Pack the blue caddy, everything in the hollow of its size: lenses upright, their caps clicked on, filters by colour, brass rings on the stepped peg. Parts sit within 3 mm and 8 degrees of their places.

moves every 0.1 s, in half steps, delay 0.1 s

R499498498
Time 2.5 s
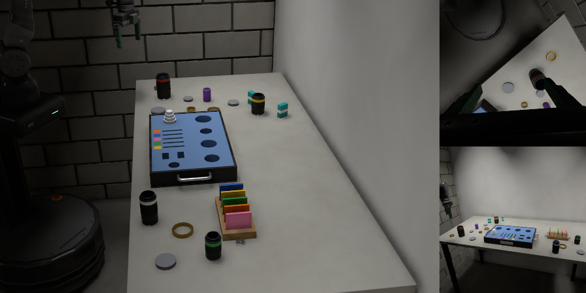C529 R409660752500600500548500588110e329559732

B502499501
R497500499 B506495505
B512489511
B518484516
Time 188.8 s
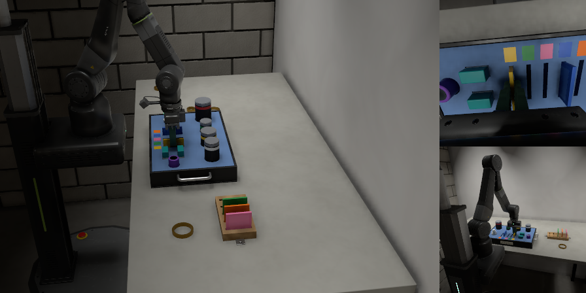C529 R460709628500600500488500599005e431565651

hold
hold
hold
hold
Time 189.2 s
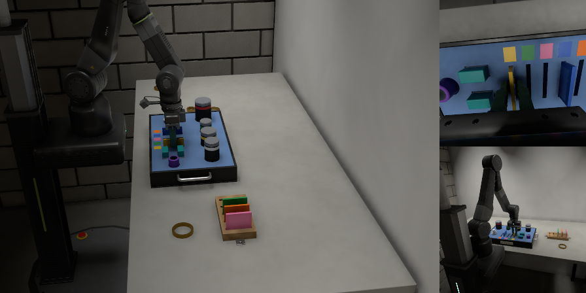C529 R461709628500600500488500599016e431565650

hold
R498478500
R500454498500500500504
R507434483
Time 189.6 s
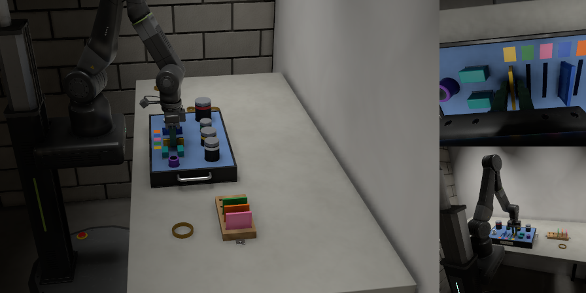C529 R461707628500600500488500599016e429565651

R522426462
R535438438
R546458422
R552474413
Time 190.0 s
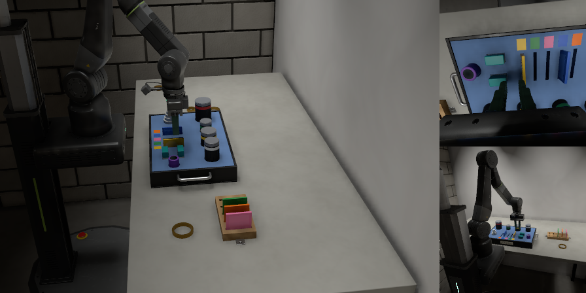C529 R466692618500600500488500599020e419561648

R553484409
R553490409
R553494409
R553496411
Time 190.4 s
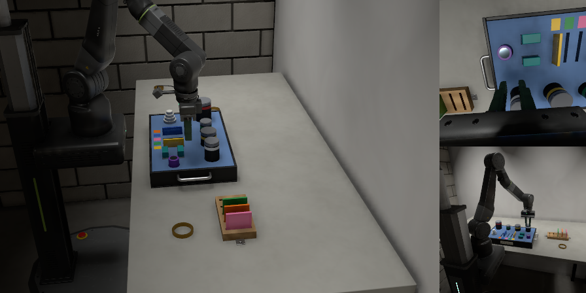C529 R477689601500600500488500599020e426564641

R553496411
R553496409
R551496408
R551496410
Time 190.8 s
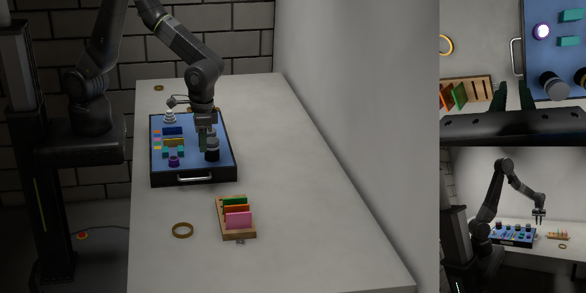C529 R490688578499600500488500599020e438574627

R553498411
R553504411
R550512412
R548526416
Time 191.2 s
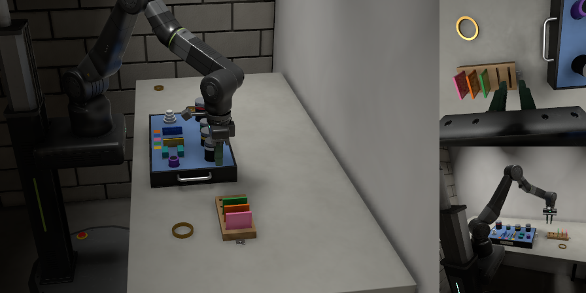C529 R500689560499600500488500599020e445583618

R544538425
R529544449
R513540476
R504522493
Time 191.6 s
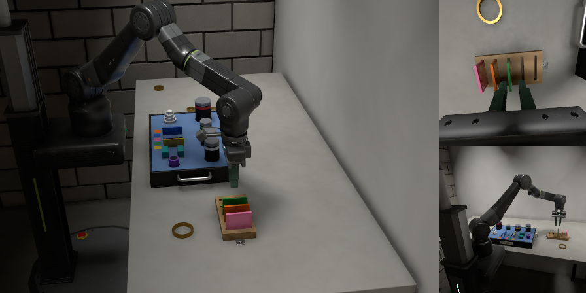C529 R510696544499600500488500599020e454597607

hold
R498498502
hold
hold
hold
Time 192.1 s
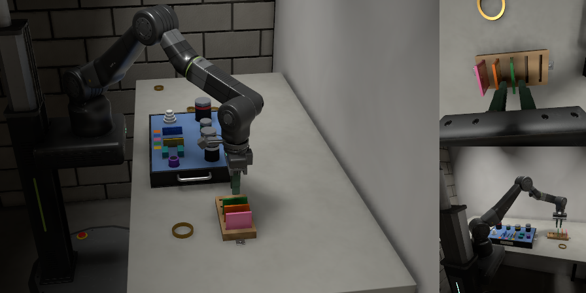C529 R510700543500600500488500599020e455600606

hold
R497496504
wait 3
R498514502
R498530502500498500500
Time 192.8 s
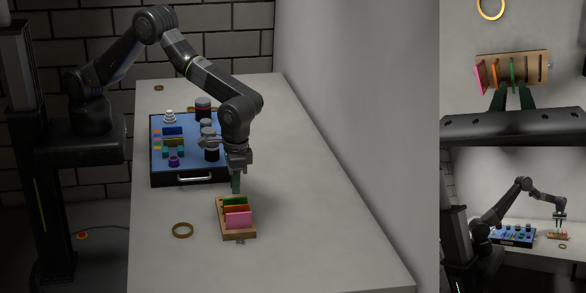C529 R510700544500600500488500599020e455600606

R498540502
R496540501
R496536501
R498526502
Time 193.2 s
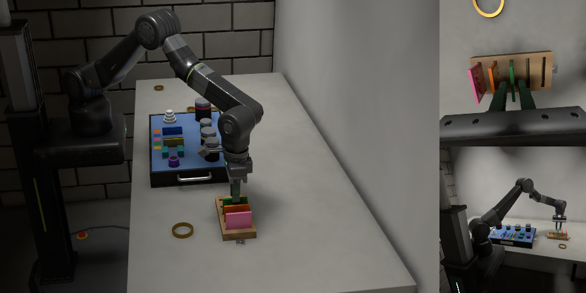C529 R510707544500600500487500599020e457603605

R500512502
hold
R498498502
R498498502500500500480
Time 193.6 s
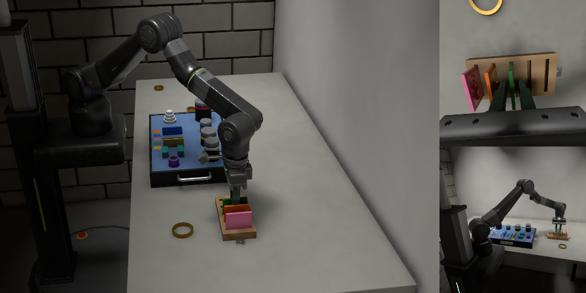C529 R510711544500600500487500599020e458605604

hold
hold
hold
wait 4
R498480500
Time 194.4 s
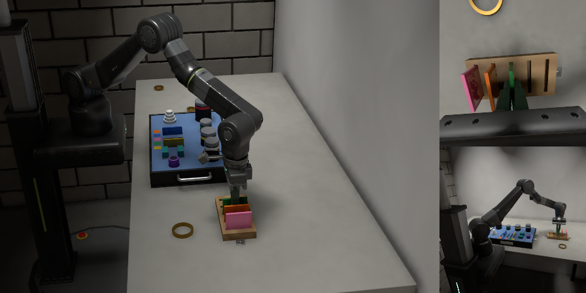C529 R510711544499600500487500599005e458605604

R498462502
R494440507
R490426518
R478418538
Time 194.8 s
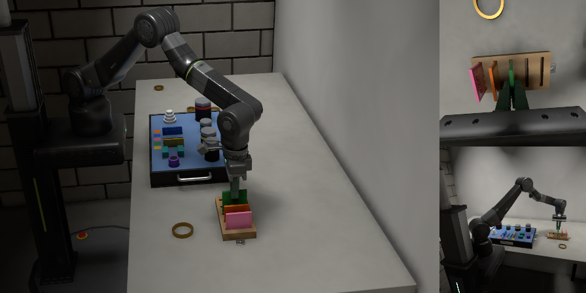C529 R509700545500600500487500599006e455598607

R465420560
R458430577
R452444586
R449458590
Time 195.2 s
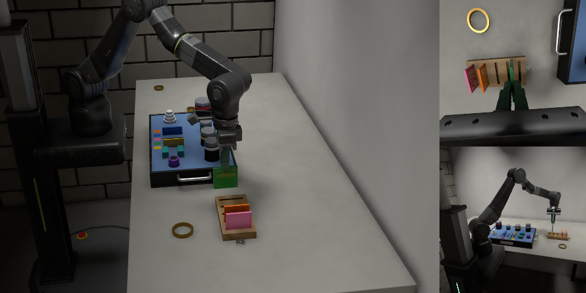C529 R501685560500600499487501599005e444582619

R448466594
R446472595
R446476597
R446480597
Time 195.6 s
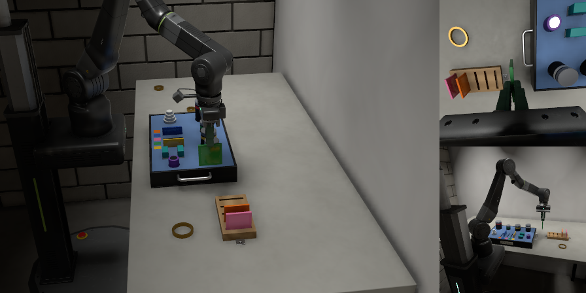C529 R491680578500600499487501599005e435572629

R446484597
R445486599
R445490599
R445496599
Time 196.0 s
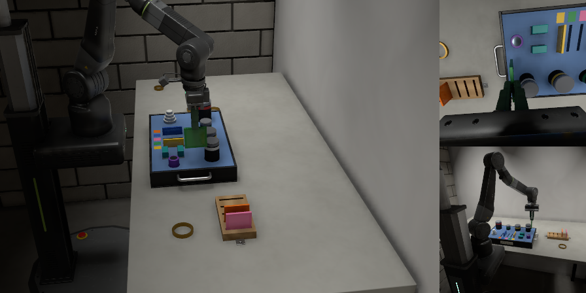C529 R478677602500600499487501599005e419561645

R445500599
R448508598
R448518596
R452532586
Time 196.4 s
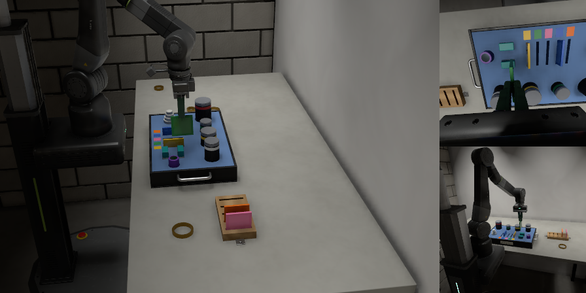C529 R468678620500600499487501599005e409558652

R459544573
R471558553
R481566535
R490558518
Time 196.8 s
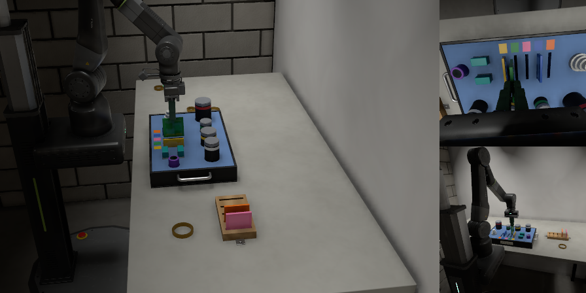C529 R460691635499600499487501599005e410558657

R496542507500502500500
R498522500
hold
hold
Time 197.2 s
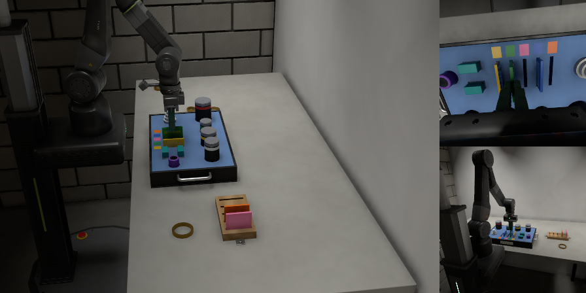C529 R460697636499600499488500599005e416559656

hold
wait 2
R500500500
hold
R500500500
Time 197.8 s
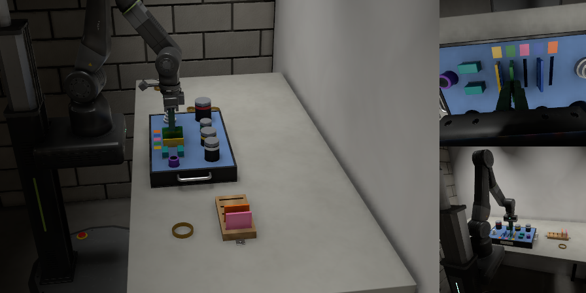C529 R460697636499600499488500599005e416559656

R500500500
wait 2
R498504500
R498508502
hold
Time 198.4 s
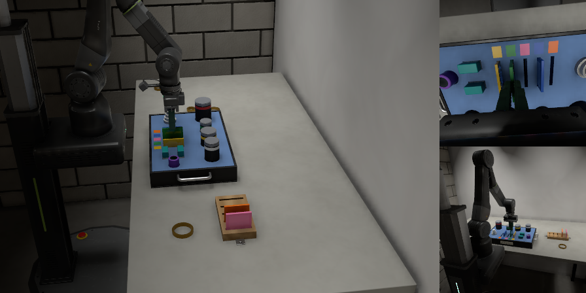C529 R460698635499600499488500599005e417560656

hold
hold
R500510500
R500522500
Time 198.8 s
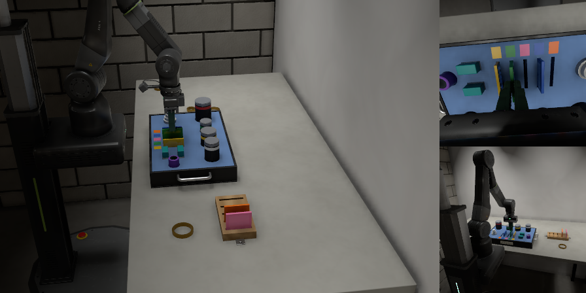C529 R460699636499600499488500599005e418560656

R500526500
R498522500
R498516500
R500510500500500500511
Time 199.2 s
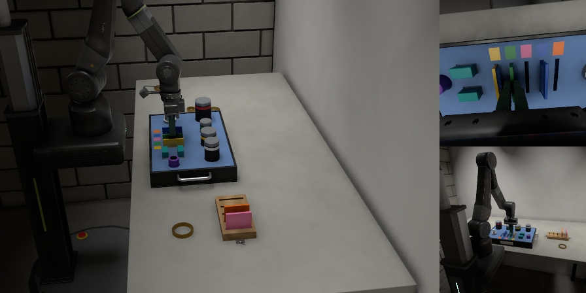C529 R460704635499600499488500599005e424562655

hold
hold
hold
hold
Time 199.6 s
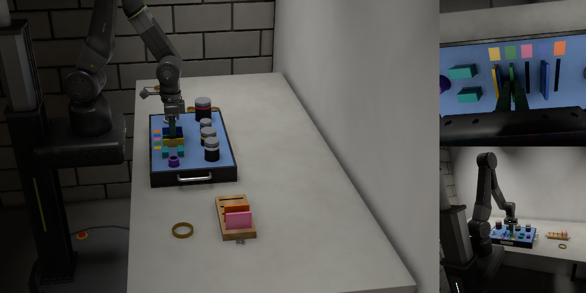C529 R460704635499600499488500599015e424562655

hold
hold
hold
hold
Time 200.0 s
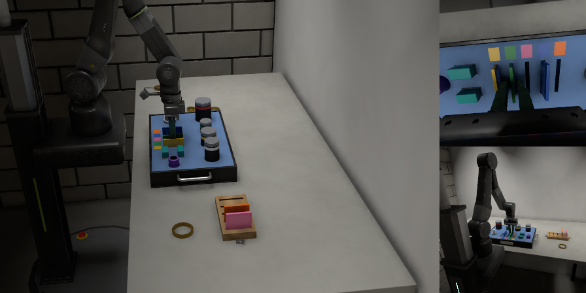C529 R460704635499600500488500599016e425563655

hold
hold
R500478498
R504458493500500500504
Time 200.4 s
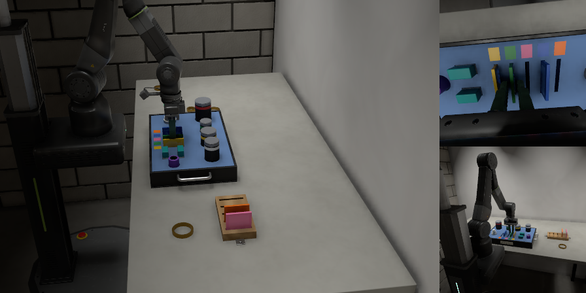C529 R460704635499600500488500599016e425563655

R515446466
R528444440
R541456420
R545470411
